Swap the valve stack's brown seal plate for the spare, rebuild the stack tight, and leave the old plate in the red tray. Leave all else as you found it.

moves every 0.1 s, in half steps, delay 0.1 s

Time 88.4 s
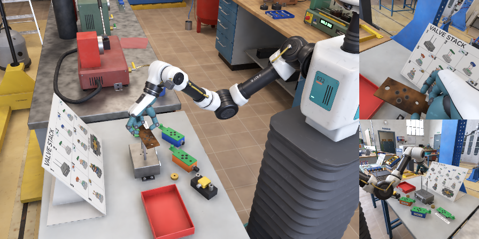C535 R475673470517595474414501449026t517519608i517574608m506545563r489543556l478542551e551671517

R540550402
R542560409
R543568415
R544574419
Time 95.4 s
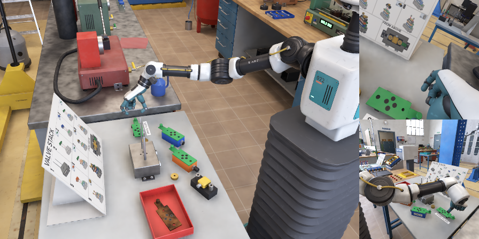C535 R454709558507597475404500473035t515512611i515581612m506543574r490540566l479540559e551652559

R506492498
hold
hold
hold
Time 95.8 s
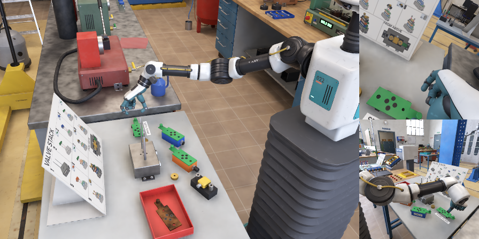C535 R454708558507597475404500472035t515512611i515581612m506543574r490540566l479540559e551652559

R507506495500502500500
R508520493
R512540487
R511550485500502500500
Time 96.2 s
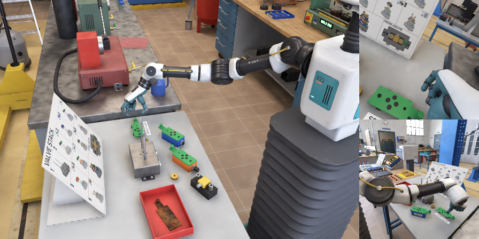C535 R454712557507596475404500473035t515512611i515581612m506543574r490540566l479540559e551654558

R511550485
R508538488
R507528489
R507520491
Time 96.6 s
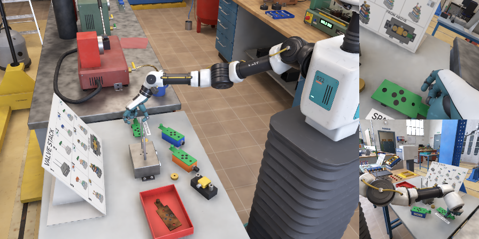C535 R455721555507596475404500474035t515512611i515581612m506543574r490540566l479540559e550656555

R505512492
hold
hold
R506494498
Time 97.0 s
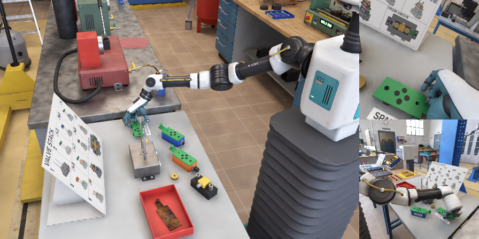C535 R455723555507596475404500474035t515512611i515581612m506543574r490540566l479540559e550657553

hold
hold
hold
R506496500503500501500t501505495i501495495
hold
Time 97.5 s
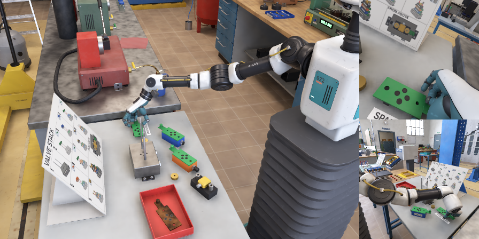C535 R455723555507596475404500474035t515512611i515581612m506543574r490540566l479540559e550657554

R504498500
Rt501504499i500497499
R504498499t501505500i500495500
hold
